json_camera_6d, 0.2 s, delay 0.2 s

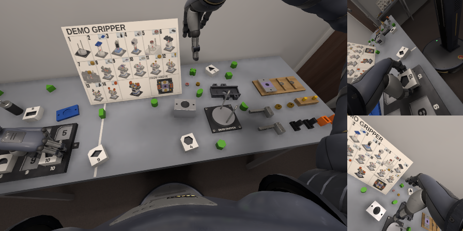R 49 -205 395, 0 55 84, -15 -83 54, 96, tips 15 -12 123, 21 106 124, 4 106 125, -13 107 122, -28 104 102. L -413 131 466, 0 55 83, -99 13 -9, 46, tips 15 -15 125, 23 -77 125, 7 -77 125, -10 -42 56, -22 -42 51. Base. Camera 505, 0 -55 -84
{"right": {"position": [0.049, -0.205, 0.395], "rotation": [-0.988, 0.129, -0.084, -0.154, -0.827, 0.541], "gripper": 0.096, "thumb": [0.015, -0.012, 0.123], "index": [0.021, 0.106, 0.124], "middle": [0.004, 0.106, 0.125], "ring": [-0.013, 0.107, 0.122], "little": [-0.028, 0.104, 0.102]}, "left": {"position": [-0.413, 0.131, 0.466], "rotation": [0.161, 0.824, -0.544, -0.987, 0.134, -0.088], "gripper": 0.046, "thumb": [0.015, -0.015, 0.125], "index": [0.023, -0.077, 0.125], "middle": [0.007, -0.077, 0.125], "ring": [-0.010, -0.042, 0.056], "little": [-0.022, -0.042, 0.051]}, "base": [0.000, 0.000, 0.000]}

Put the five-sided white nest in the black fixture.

{"right": {"position": [0.050, -0.205, 0.395], "rotation": [-0.988, 0.129, -0.084, -0.153, -0.827, 0.541], "gripper": 0.096, "thumb": [0.015, -0.012, 0.123], "index": [0.021, 0.106, 0.124], "middle": [0.004, 0.106, 0.125], "ring": [-0.013, 0.107, 0.122], "little": [-0.028, 0.104, 0.102]}, "left": {"position": [-0.413, 0.136, 0.473], "rotation": [0.152, 0.825, -0.545, -0.988, 0.127, -0.083], "gripper": 0.032, "thumb": [0.018, -0.045, 0.117], "index": [0.022, -0.061, 0.122], "middle": [0.006, -0.062, 0.121], "ring": [-0.010, -0.043, 0.056], "little": [-0.021, -0.041, 0.051]}, "base": [0.000, 0.000, 0.000]}
